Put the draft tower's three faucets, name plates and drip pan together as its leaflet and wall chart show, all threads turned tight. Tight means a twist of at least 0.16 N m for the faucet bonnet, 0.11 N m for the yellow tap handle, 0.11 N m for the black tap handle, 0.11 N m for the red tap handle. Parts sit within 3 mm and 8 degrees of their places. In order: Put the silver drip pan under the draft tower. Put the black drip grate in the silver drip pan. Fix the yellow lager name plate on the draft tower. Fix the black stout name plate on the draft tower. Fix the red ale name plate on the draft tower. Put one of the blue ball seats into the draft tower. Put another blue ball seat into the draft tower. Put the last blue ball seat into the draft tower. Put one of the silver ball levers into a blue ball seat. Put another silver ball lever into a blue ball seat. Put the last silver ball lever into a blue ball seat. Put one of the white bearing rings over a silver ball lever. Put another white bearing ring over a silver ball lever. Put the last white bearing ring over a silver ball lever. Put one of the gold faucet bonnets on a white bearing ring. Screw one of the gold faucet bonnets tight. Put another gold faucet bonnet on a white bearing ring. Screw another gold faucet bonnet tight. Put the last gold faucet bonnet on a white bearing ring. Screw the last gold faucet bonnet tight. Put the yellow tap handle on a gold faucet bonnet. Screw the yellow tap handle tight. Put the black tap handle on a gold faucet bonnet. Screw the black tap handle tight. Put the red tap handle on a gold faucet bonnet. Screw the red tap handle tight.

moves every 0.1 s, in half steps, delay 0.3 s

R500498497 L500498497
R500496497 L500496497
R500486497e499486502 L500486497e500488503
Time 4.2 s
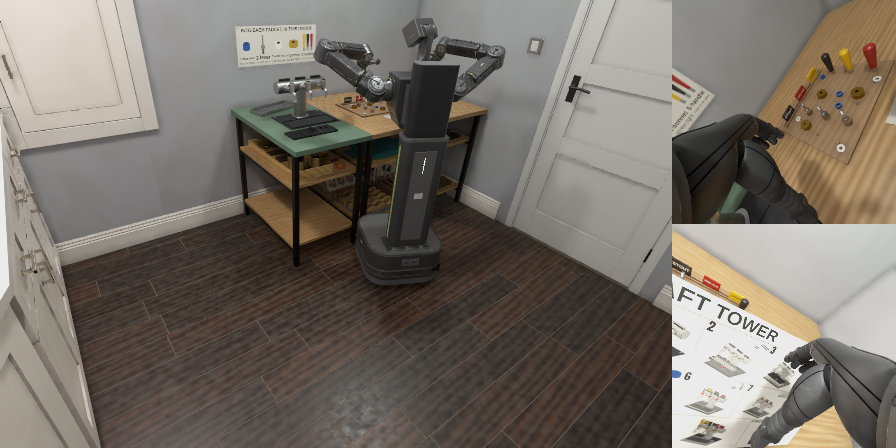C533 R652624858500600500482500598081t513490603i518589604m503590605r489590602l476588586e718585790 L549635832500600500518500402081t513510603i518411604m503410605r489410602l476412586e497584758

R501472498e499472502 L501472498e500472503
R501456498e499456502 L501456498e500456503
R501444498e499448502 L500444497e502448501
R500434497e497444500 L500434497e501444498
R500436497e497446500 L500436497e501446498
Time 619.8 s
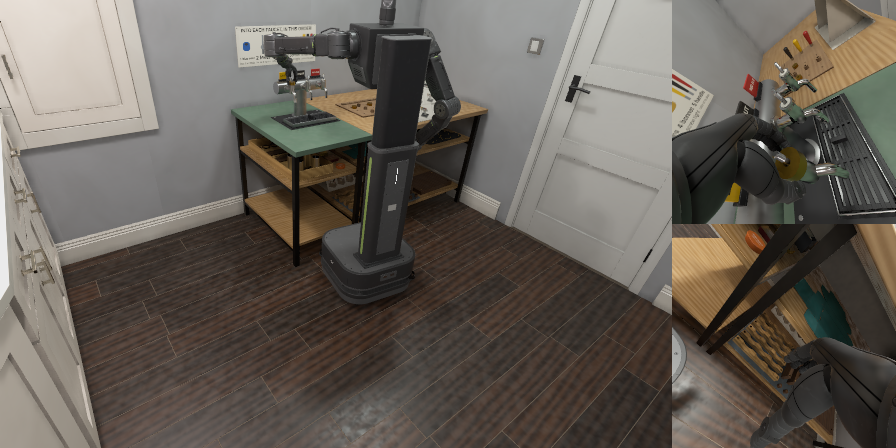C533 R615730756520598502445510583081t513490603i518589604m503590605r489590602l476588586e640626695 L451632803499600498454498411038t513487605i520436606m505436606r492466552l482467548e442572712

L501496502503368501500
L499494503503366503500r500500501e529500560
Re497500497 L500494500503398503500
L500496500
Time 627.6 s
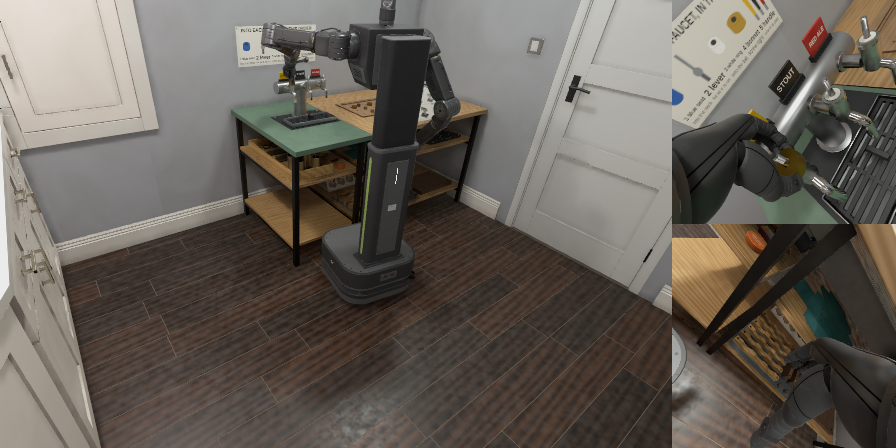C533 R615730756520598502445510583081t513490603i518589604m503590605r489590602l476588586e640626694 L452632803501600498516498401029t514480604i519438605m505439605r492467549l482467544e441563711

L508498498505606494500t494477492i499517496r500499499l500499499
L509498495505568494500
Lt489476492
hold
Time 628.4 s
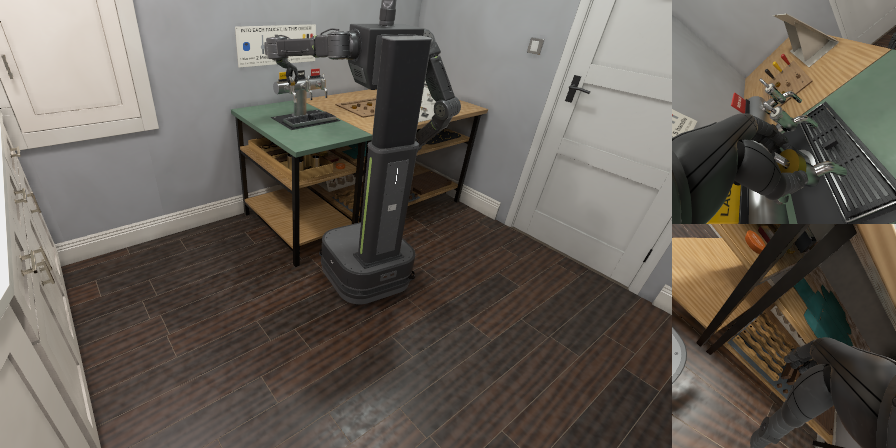C533 R616730756520598502445510583081t513490603i518589604m503590605r489590602l476588586e640626694 L452632803501600500428501431027t520480604i520440605m504440605r492465547l482465543e445576717

Lt500501500i501500500m500499500r501501501
Lt499501500i500499500m500499500
Lt499502500i500498500m500498500
Lt499502500i500498500m500498500
Lt499504500i500497500m500497500
hold
Lt497503500m501499500r499500502l500501502
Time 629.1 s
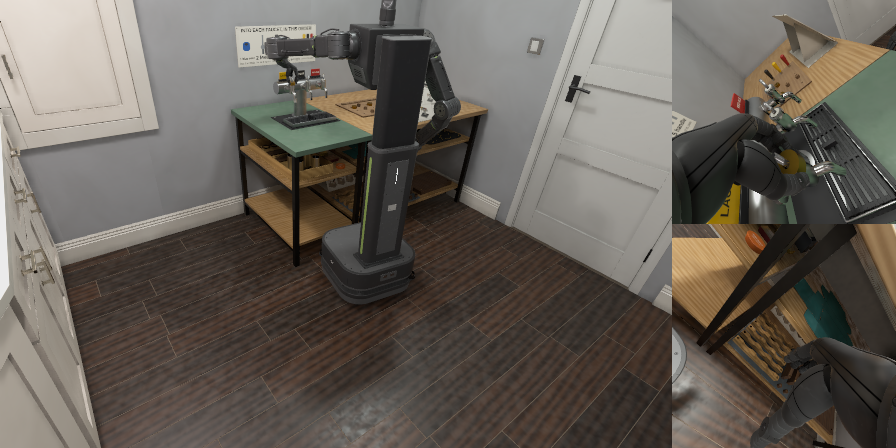C533 R616730756520598502445510583081t513490603i518589604m503590605r489590602l476588586e640626694 L452632803501600500427501431032t521482604i520438605m504438605r492465548l482465543e445576717

Lt495501500r499500503l500501504
L502498499500486500500t495501500r500501503
L499500498499444503500t496500500r500501505
L499500498499402503500l501501503e468458451
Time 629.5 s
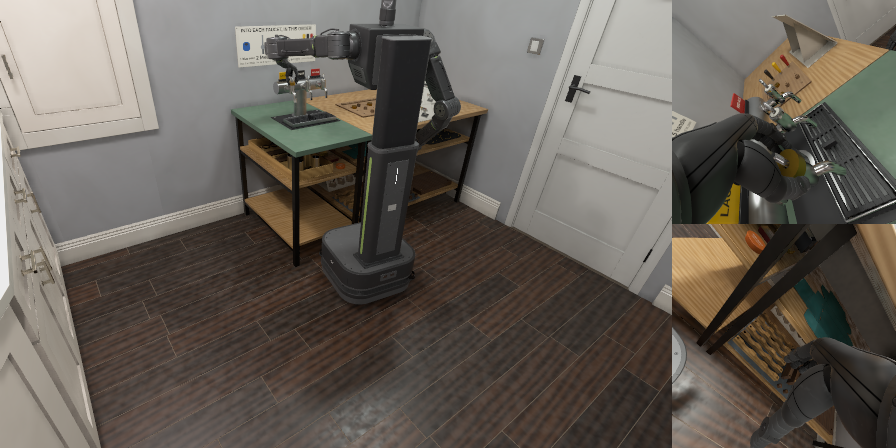C533 R615730756520598502445510583081t513490603i518589604m503590605r489590602l476588586e640626694 L452632803501600500427501431038t517486604i520435605m505435605r492465549l482466545e445576717

L501498497500384500500t498500500r500500503
L505496496502382499500r500500502
Re498500501 L507496496502382499500l500500501e495468489
L506496498502376499500l500500501
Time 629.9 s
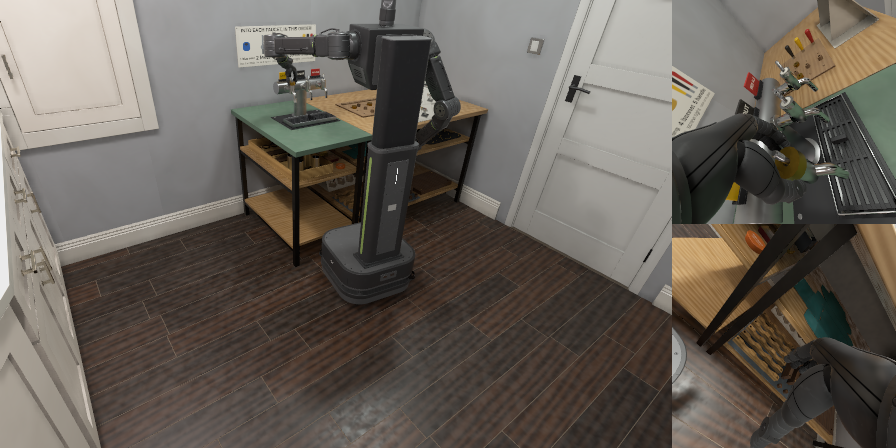C533 R615730756520598502445510583081t513490603i518589604m503590605r489590602l476588586e640627694 L451633803499600498464498407038t513486604i520435605m505435605r492466554l482467548e441571711

L503496501504366501500
L499496503504360501500e528502556
L501494502505386503500
L501494502503430503500
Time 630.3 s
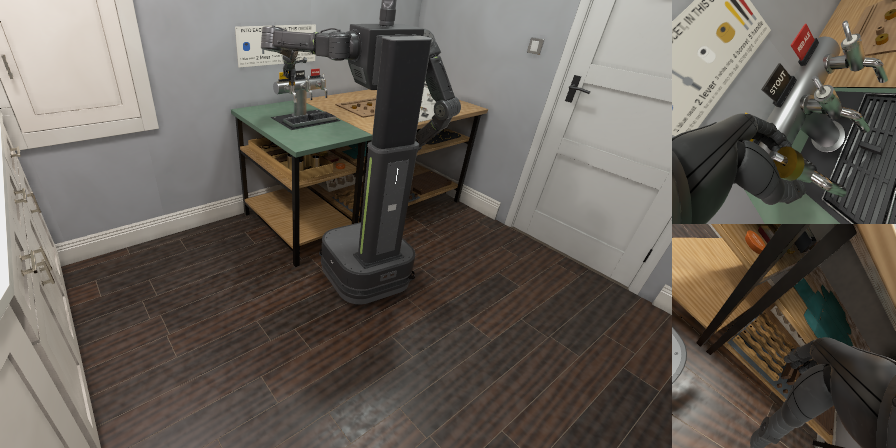C533 R616730756520598502445510583081t513490603i518589604m503590605r489590602l476588586e640627694 L452633802501600497524497403039t513486604i520435605m505435605r492466555l482467549e440567710

hold
hold
hold
hold
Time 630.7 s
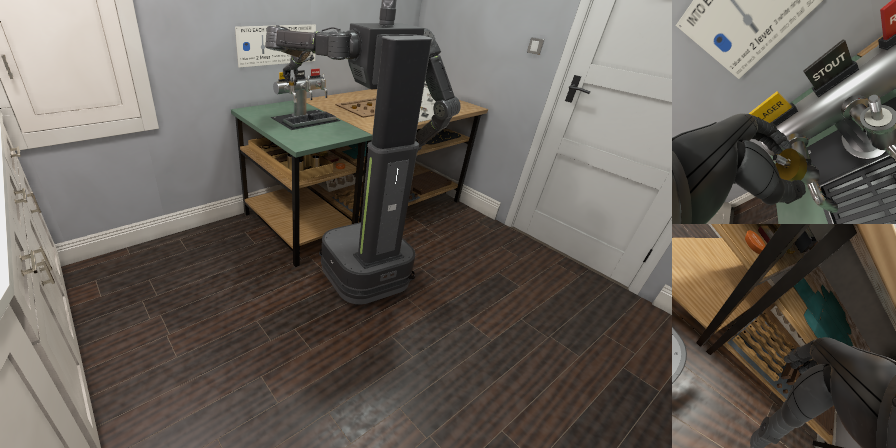C533 R616730756520598502445510583081t513490603i518589604m503590605r489590602l476588586e639626694 L452632803501600501574500433038t513486604i520435605m505435605r492466555l482467550e444567717

Lt500497500i500504500m500503500
Lt500495500i500505500m500505500
Li500506500m500505500
Lt500496500i500506500m500505500
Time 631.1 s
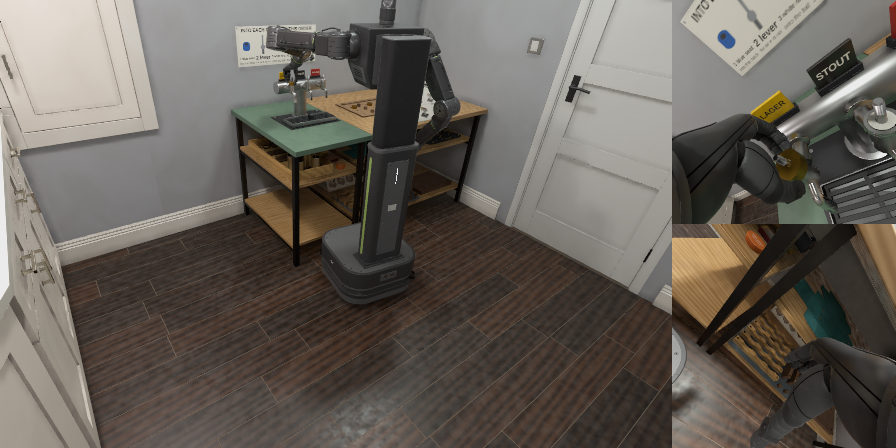C533 R615730756520598502445510583081t513490603i518589604m503590605r489590602l476588586e639626694 L452632803501600500575500434038t513486604i520435605m505435605r492466555l482467550e445567718

Lt500495499i499503499m500503499
Lt501484496i499508498m500507497r500500498l500499499
Lt502475492i498512496m500511495l500500498
Lt502474492i498513497m500512496r500500497l501500498
L501498497t502474491i498514496m500513495l501500498
Lm500513496r500500498l501500498
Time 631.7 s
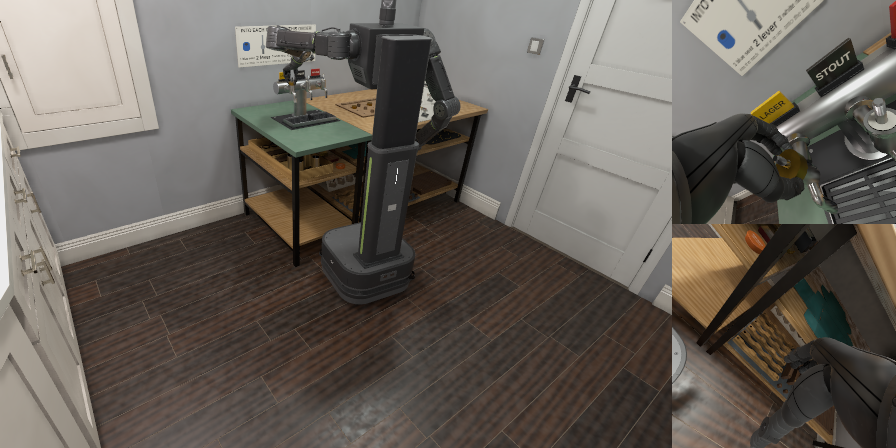C533 R615730756520598502445510583081t513490603i518589604m503590605r489590602l476588586e639626694 L452632803501600500575500434030t513482604i520440605m505440605r492466555l482467549e445567718

L501498497500510500500r500500498l500500498
L501498497500550500500r500500498l500500498e483490474
L501498497500584500500
L501498497502574499500r500500498l500500498
L502498499502544499500t496475492i499516496m500512496l500499498
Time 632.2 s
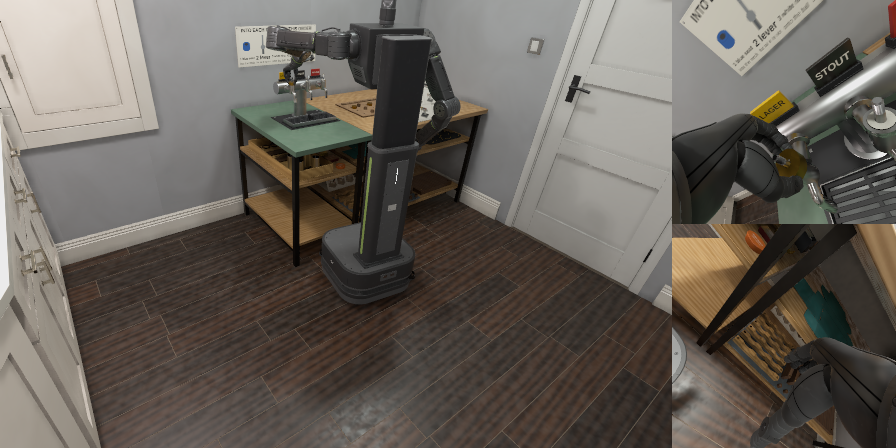C533 R616730756520598502445510583081t513490603i518589604m503590605r489590602l476588586e639626694 L452632803501600500575500433028t513481604i520440605m505440605r492467551l483467546e445567718

hold
Lt491475492m501510496r500499499
Lt490474491l500499499
Lt493475492i499515496m501509497
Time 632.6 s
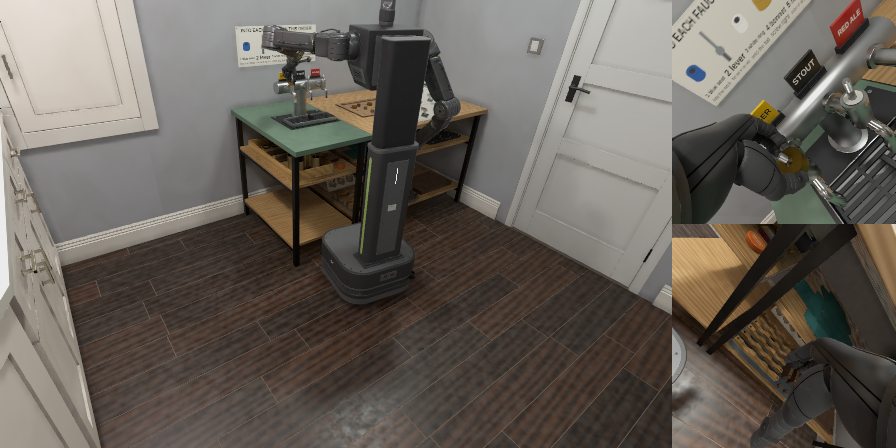C533 R615729756520598502445510583081t513490603i518589604m503590605r489590602l476588586e640627694 L451632803501600500545500411028t521481604i519439605m504442605r492467549l482467544e441566712

Lt496488497i499507498m500505498
Lt502500500i499499500m500501500r500501500l500501501
Lt502501500i500498500m499500500
L504498499t501502500i500498500m500499500
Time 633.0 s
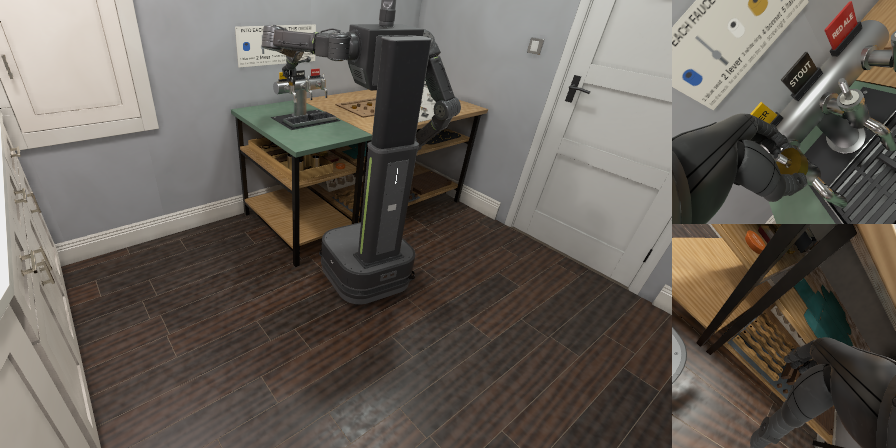C533 R615730756520598502445510583081t513490603i518589604m503590605r489590602l476588586e640627694 L452632803501600500543500410028t518481604i520440605m504442605r492466548l482465543e441566712

Lt500502500i500498500m500499500
Lt500503500i500497500m500498500
Lt500503500i500498500m500497499
Li500499500
Li500501500r500500501
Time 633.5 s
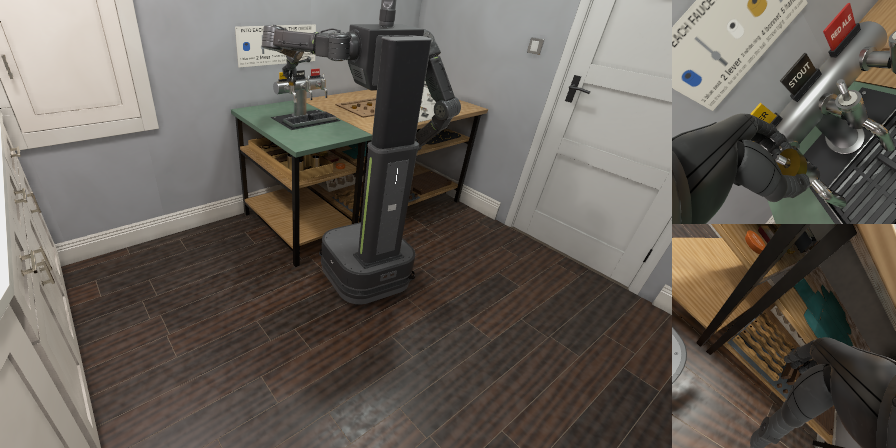C533 R615730756520598502445510583081t513490603i518589604m503590605r489590602l476588586e640627694 L452632803501600500543500409034t520484604i519436605m504439605r492467548l482466544e441566712

Lt496501500m501499500r500500503l500500502
Lt495500500m501499501
Lt494500500m501499501r499499504l500499503
Lr499499503l500501504
Li501500500m501500500r500499503
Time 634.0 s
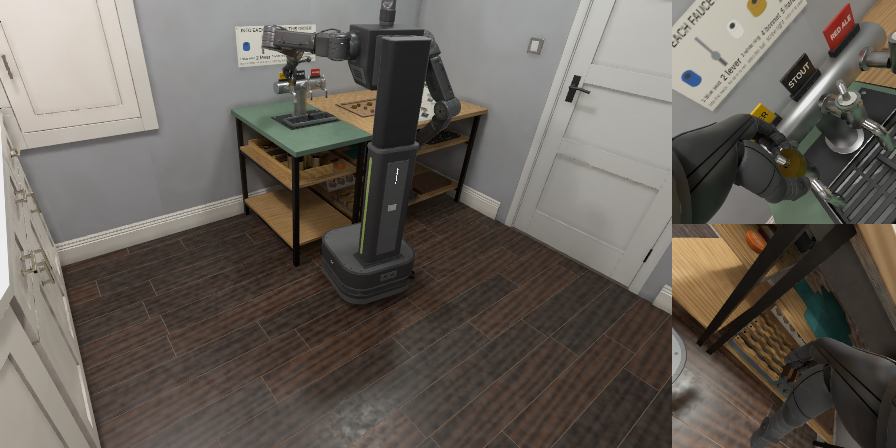C533 R616730756520598502445510583081t513490603i518589604m503590605r490590602l476588586e640627694 L452632803501600500542500409038t519486604i519436605m504437604r492467549l482466544e441566712

Lr500500502
Ll501500501
Lt499500500r500500501l501500501
Lr500500501
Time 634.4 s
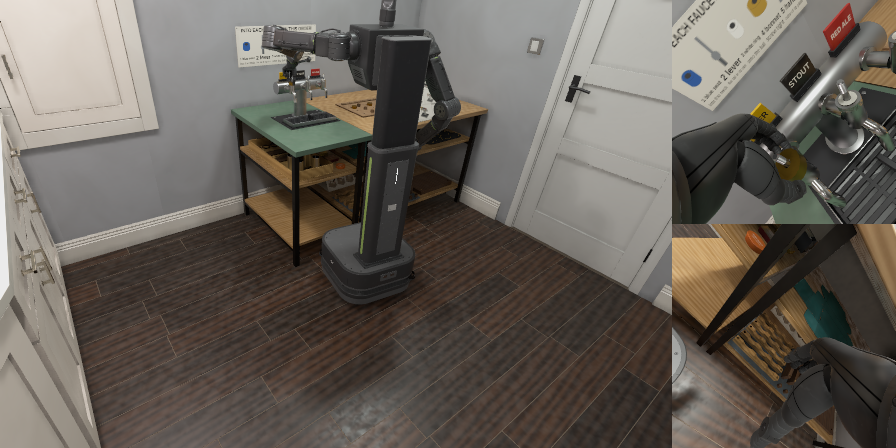C533 R615730756520598502445510583081t513490603i518589604m503590605r489590602l476588586e640627694 L452632803501600500543500409038t513486604i520436605m505436605r492466554l482467549e441566712

Lt499497500i500503500m500503500
Lt500495500i500505500m500505500
Li500505500m500505500
Lt500496500i499500500m500503500
Lt500495499i499503499m500503499
Lt501485496i499508498m500507497r500500498l500500498
Lt502476493i499513497m499512496
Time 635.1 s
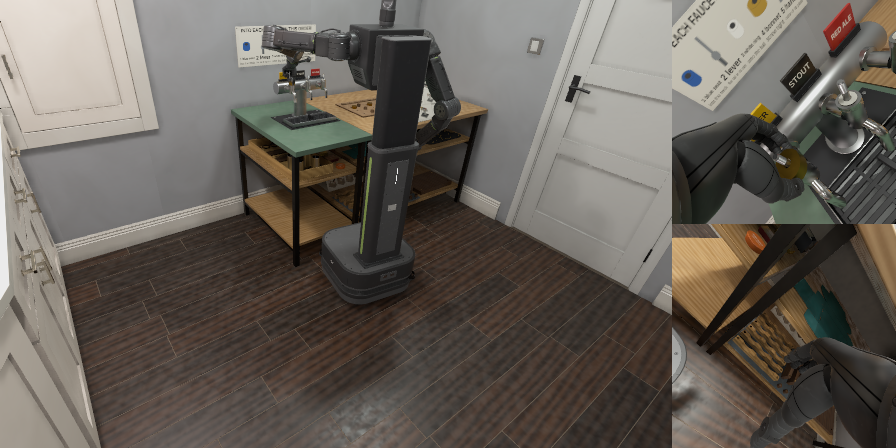C533 R615730756520598502445510583081t513490603i518589604m503590605r489590602l476588586e640627694 L452632803501600500543500409031t513483604i520439605m505439605r492466555l482467550e441566712

Lt502475492i499514496m499513495r500500497
Lt502475492i498514496m500513495l501500498
Lt502475492r500500498
L501498497500508500500i498514497m500513496r500500498l501500498
L503498497500544500500r500500498l500500498
L503498497500580500500
L501498497502576499500r500500498l500500498
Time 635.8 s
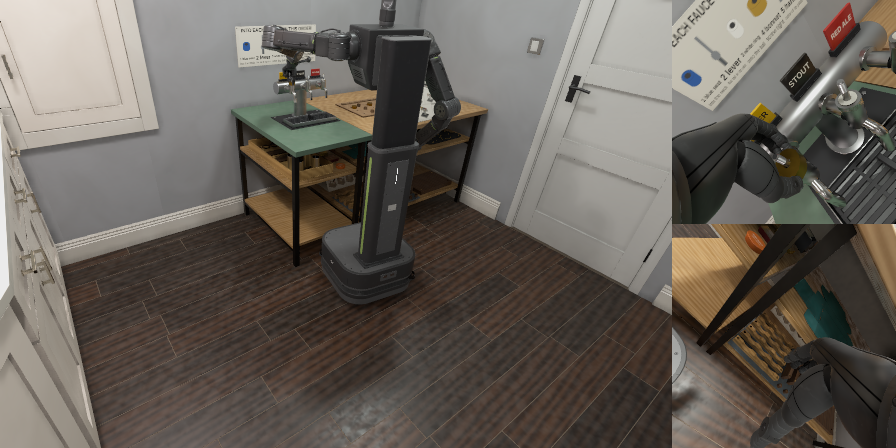C533 R615730756520598502445510583081t513490603i518589604m503590605r489590602l476588586e640627694 L452632803501600500542500409028t513481604i520440605m505440605r492466552l483467547e441566712

L504498499502548499500t497476492i499516496r500500498l500499498
hold
Lt494475492m501511496r500499498
hold
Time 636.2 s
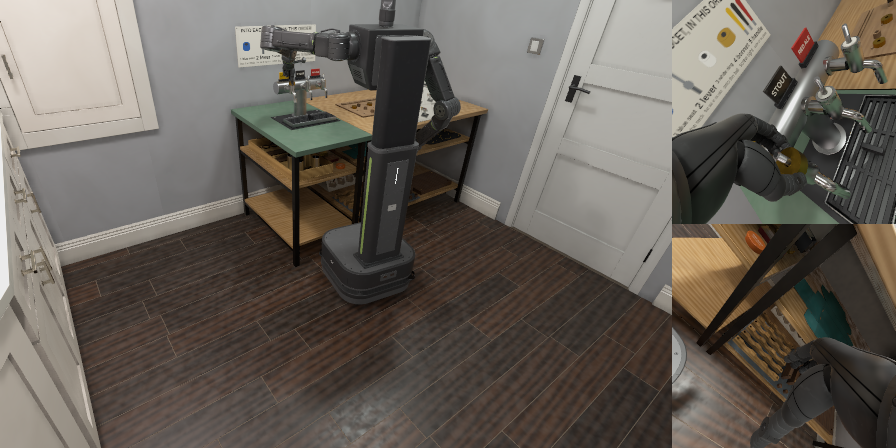C533 R615729756520598502445510583081t513490603i518589604m503590605r489590602l476588586e640627694 L451632803501600499508499400028t518481604i520439606m504442605r492466550l482467544e440566709

hold
L506498498500540500500t493475492r499499499l500499500
L506498498500576500500
L506498498502584499500t491476492r500499499e507530508
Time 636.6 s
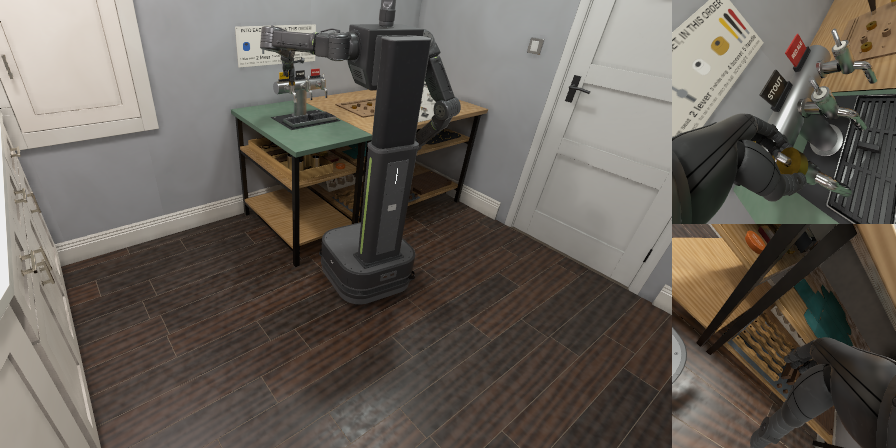C533 R615730756520598502445510583081t513490603i518589604m503590605r489590602l476588586e640627694 L451632803501600500504500400028t518481604i520439606m504442605r492465548l482466543e440566709

L508498498504558499500
hold
L513498494500512500500t501478493i498517495m501508497
L515496493t506482494i498518495
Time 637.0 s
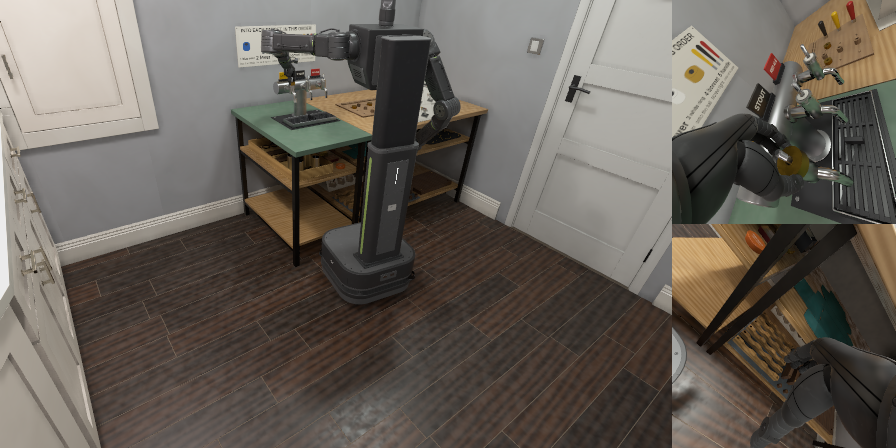C533 R615729756520598502445510583081t513490603i518589604m503590605r489590602l476588586e639626694 L450632803500600500467500406025t509479604i520438606m504443605r492464547l482465543e441570710

Lt508483495m500508497
Lt509483495
Lt507487496i499514496m500506497
Lt502495499i500505499m500502499
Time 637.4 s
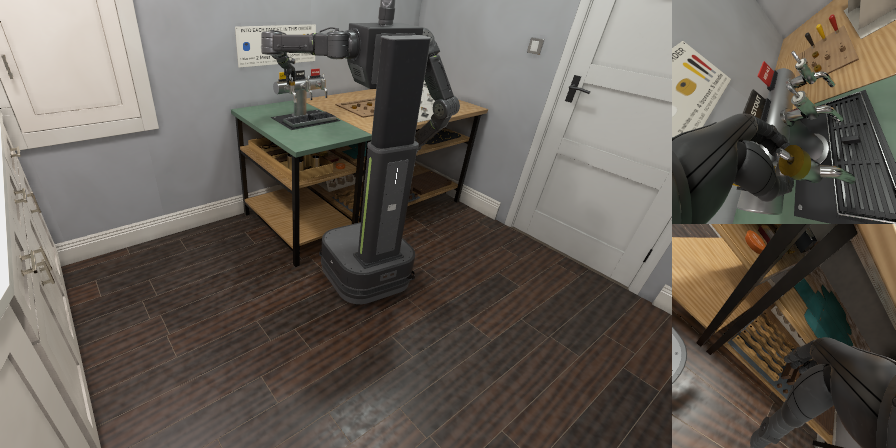C533 R615730756520598501445510583081t513490603i518589604m503590605r489590602l476588586e639626694 L450632804500600500463500407021t505475603i519439605m505445604r492464547l482465543e441570710

Lt499500500i500499500m500499500
Lt500501500i500499500m501498500
Lt501501500i500499500m501498500
Lt502502500i500499500m501499500
Lt504506501i500495500m500496500r500501501l500500501
Lt507512501i500492500m501491500r500502503l500501503
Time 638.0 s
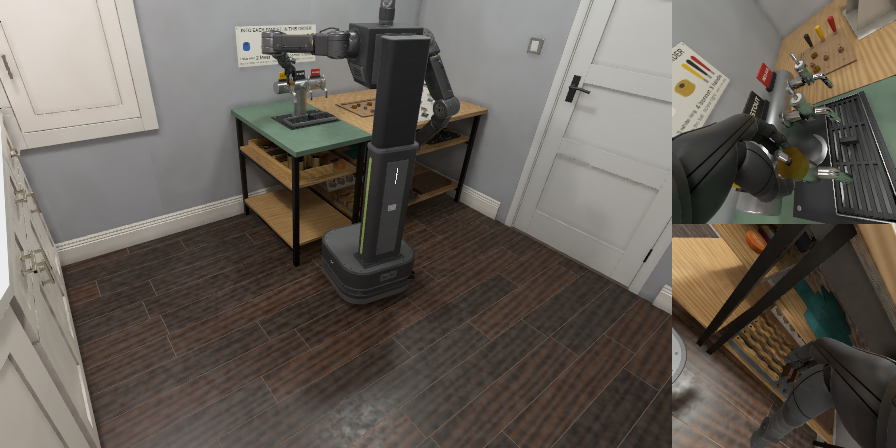C533 R615729756520598502445510583081t513490603i518589604m503590605r490590602l476588586e639626694 L451632803500600500462500407027t502478603i519437606m504441605r492464547l482465543e441570710

Lt510512501i500495500m501490499r500501505
Lt506506501i501499500m501494500l500501504
Lm500499500r500500502
Lr500500502l501501503
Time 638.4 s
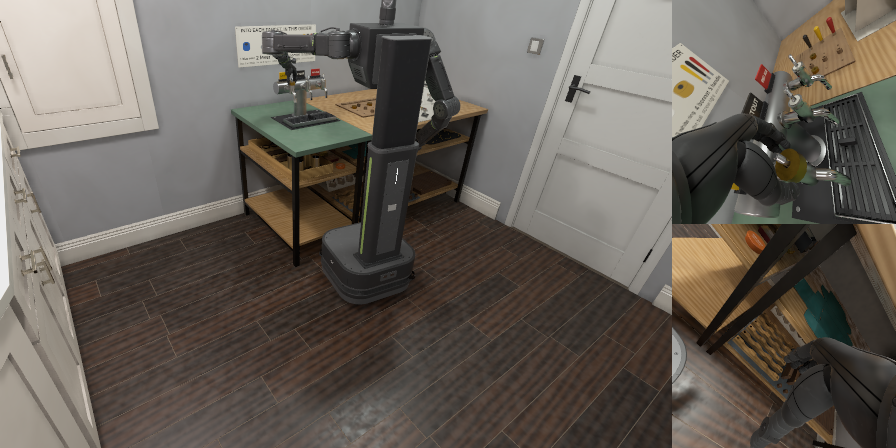C533 R616730756520598502445510583081t513490603i518589604m503590605r489590602l476588586e639626694 L452632803500600500462500408042t508487604i519431606m505434605r492466549l482466545e441570710

hold
Lr500500502
L501496497r500500502l500500501
L501486497
L501472497r500500502
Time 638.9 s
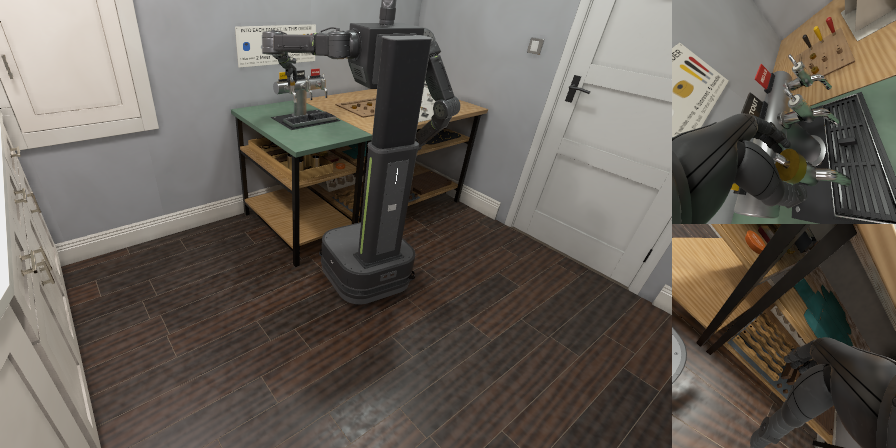C533 R615730756520598502445510583081t513490603i518589604m503590605r490590602l476588586e639626694 L452632803500600500462500408047t512491605i520431606m505431605r492466553l482468549e441571711

L501458497
L501450497
L502450499
L502456499
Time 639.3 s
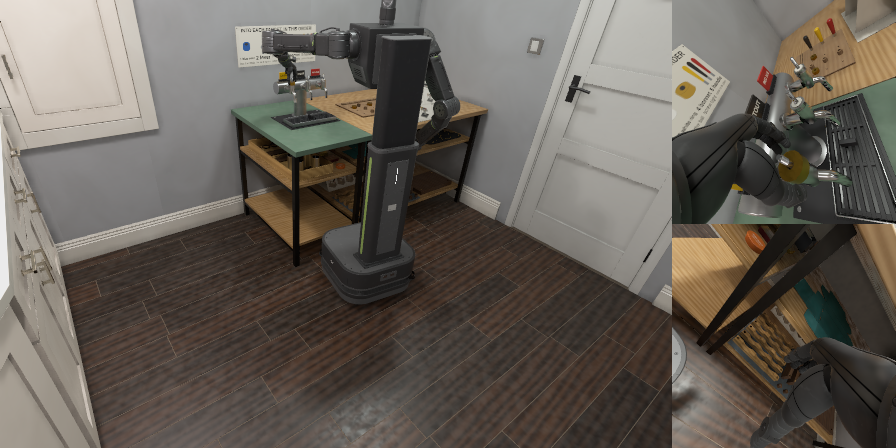C533 R615730756520598502445510583081t513490603i518589604m503590605r489590602l476588586e639626694 L452629803500600500462500408047t512491605i520431606m505431605r492466556l482467550e441569710

L502468499
hold
hold
hold
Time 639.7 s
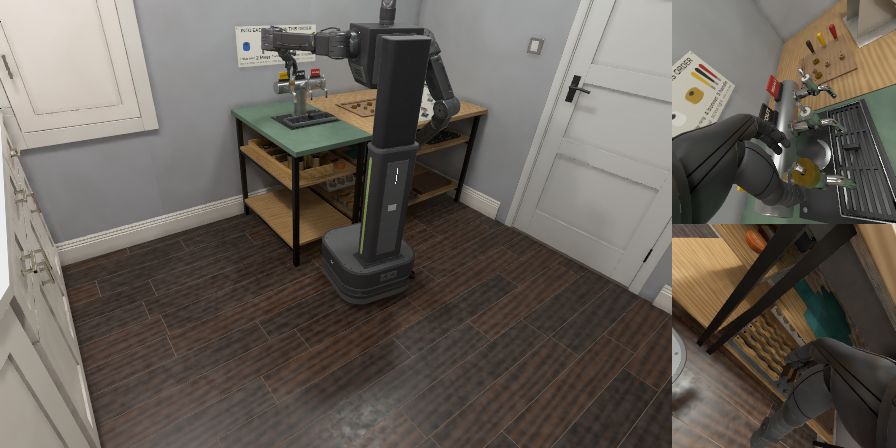C533 R615730756520598502445510583081t513490603i518589604m503590605r489590602l476588586e639626694 L452622803500600500462500408047t512491605i520431606m505431605r492466556l482467550e440567709

hold
L501492497500492500500
L501484497500482500500
L501476497500470500500e497472490
L502474499502462499500e496466489
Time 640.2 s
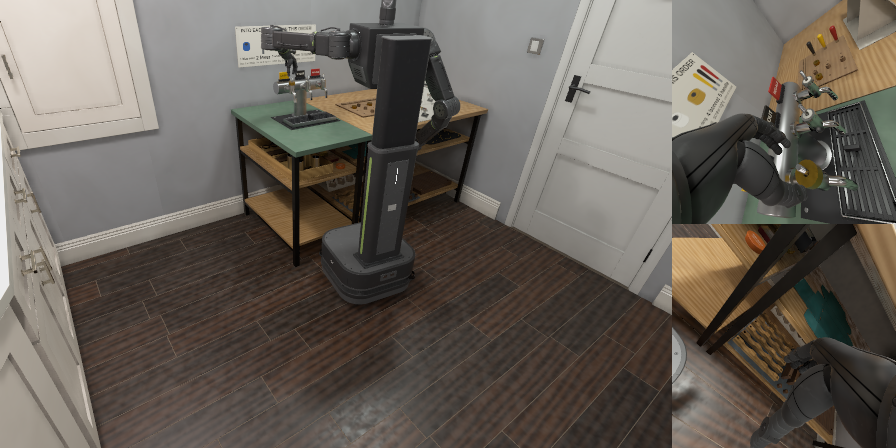C533 R615730756520598502445510583081t513490603i518589604m503590605r489590602l476588586e639626694 L452620803500600500462500408047t512491605i520431606m505431605r492466556l482467550e440566709

L502472499502458499500e498466494
L502470499500456500500e500464494
L502470499500458500500
L502472499500462500500
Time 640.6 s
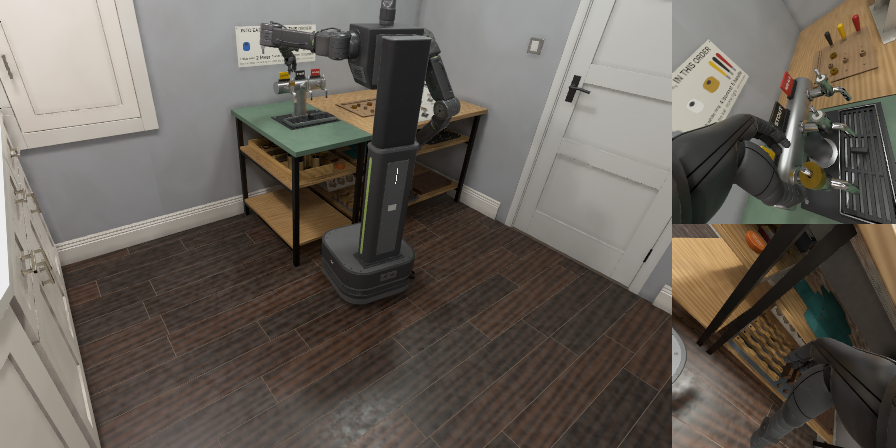C533 R615730756520598502445510583081t513490603i518589604m503590605r489590602l476588586e639626694 L452617803501600500479500402047t512491605i520431606m505431605r492466556l482467550e440562708

L501476497500468500500
L501480497500474500500
L501488497500482500500
L502494499
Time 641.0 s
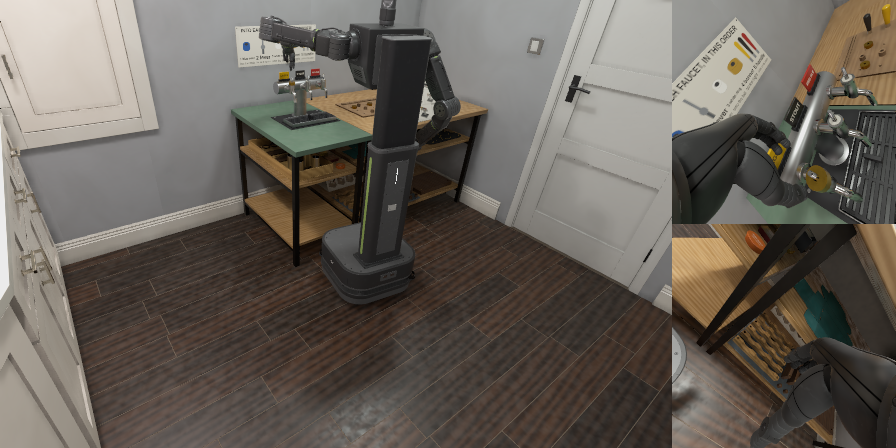C533 R615730756520598502445510583081t513490603i518589604m503590605r489590602l476588586e639626694 L452613803501600500502500400047t512491605i520431606m505431605r492466556l482467550e440557707

hold
hold
hold
B500499499
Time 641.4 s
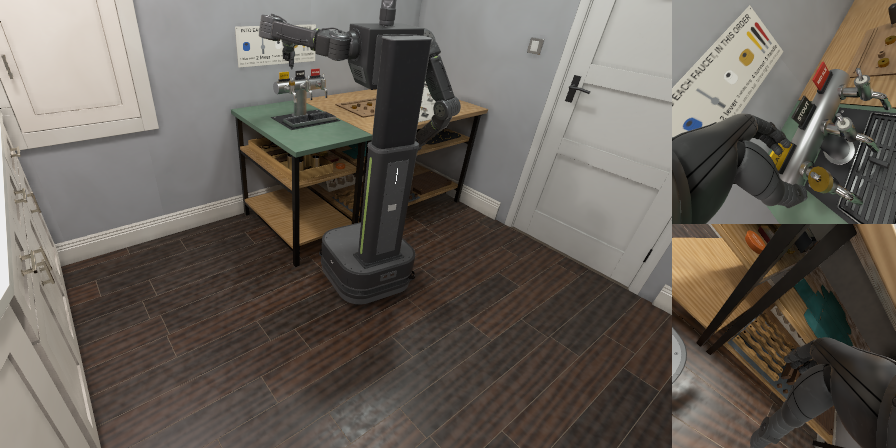C533 R615730756520598502445510583081t513490603i518589604m503590605r489590602l476588586e639626694 L452611803501600500513500401047t512491605i520431606m505431605r492466556l482467550e440555707

B500492494
B500478485
B499463475
B499452467
B498446462
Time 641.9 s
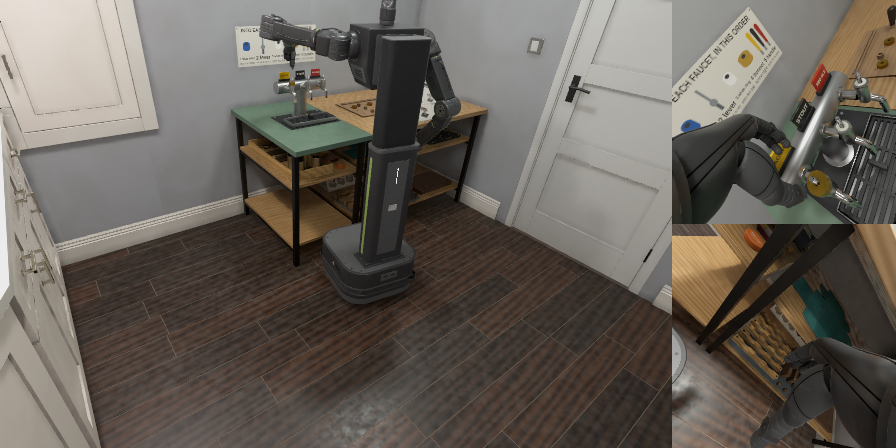C533 R620729756521598501447510584081t513490603i518589604m503590605r490590602l476588586e643626694 L456611806502600501511501401047t512491605i520431606m505431605r492466556l482467550e444555711

B498446462
B498453467
B499464475
B500478484
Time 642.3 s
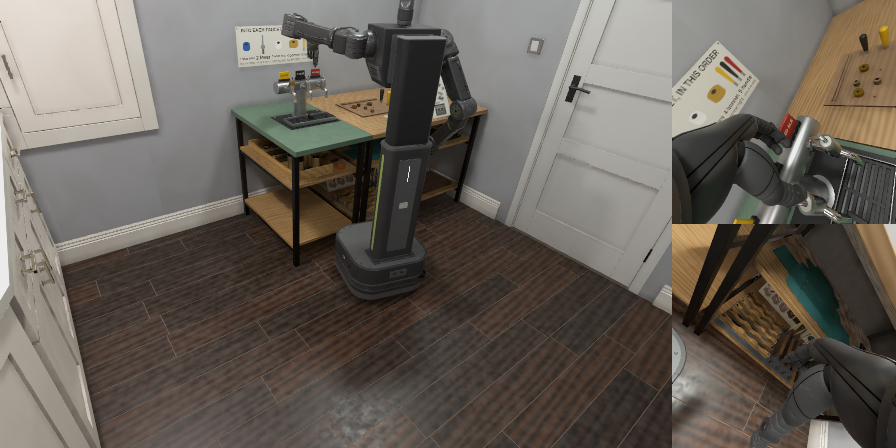C533 R649730759520598499456510589081t513490603i518589604m503590605r489590602l476588586e664626695 L493611827501600500500500400047t512491605i520431606m505431605r492466556l482467550e468555733

B502489492
B507489490
B515478481
B522464470
